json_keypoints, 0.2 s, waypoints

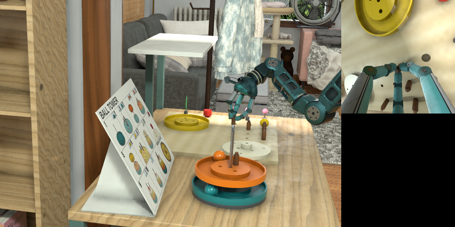R 542 -146 66, 32 24 -91, -72 -56 -40, 10, tips 0 -13 152, 11 6 152, -13 7 152. Base. Camera 431 1729 585, 18 -95 -27, -98 -20 3
{"arm": {"points": [503.3, -175.1, 176.0, 553.2, -137.6, 72.4, 531.1, -154.6, 60.1], "thumb": [0.0, -13.1, 151.6], "index": [11.2, 6.5, 152.0], "middle": [-12.6, 7.3, 151.6]}, "base": [0.0, 0.0, 0.000]}

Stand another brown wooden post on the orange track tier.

{"arm": {"points": [505.0, -167.9, 191.5, 550.4, -132.3, 85.8, 536.2, -143.8, 77.7], "thumb": [0.0, -6.9, 148.8], "index": [0.9, 0.9, 146.6], "middle": [-3.5, 1.8, 146.9]}}
